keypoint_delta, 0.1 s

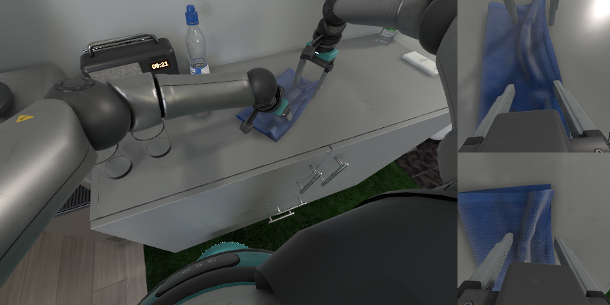R 260 406 515, 1 100 -1, 63 -1 -77, 69. L 150 403 401, 41 77 49, 76 0 -65, 64. Camera 1298, 0 85 53, 100 0 0

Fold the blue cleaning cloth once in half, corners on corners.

R490485495523500470481500530 L502480491465509512513509469
